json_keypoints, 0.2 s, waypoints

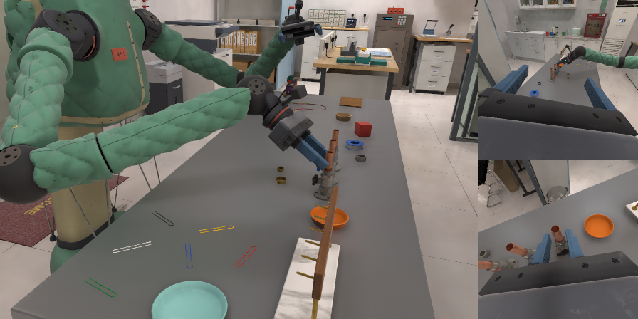R 901 -428 82, 81 -15 -57, -19 -98 0, 30. L 749 103 294, 29 -95 -7, -94 -27 -21, 110. Camera 950 -1197 387, -27 88 -38, 95 30 2
{"right": {"points": [804.2, -409.9, 149.9, 905.9, -404.0, 81.6, 896.5, -452.9, 81.7]}, "left": {"points": [714.6, 217.1, 302.7, 688.0, 85.1, 280.2, 810.2, 119.9, 307.8]}}

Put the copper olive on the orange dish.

{"right": {"points": [808.6, -410.8, 146.8, 910.3, -405.0, 78.7, 901.0, -453.9, 78.7]}, "left": {"points": [714.3, 217.1, 302.6, 687.8, 85.1, 280.2, 810.0, 119.9, 307.9]}}
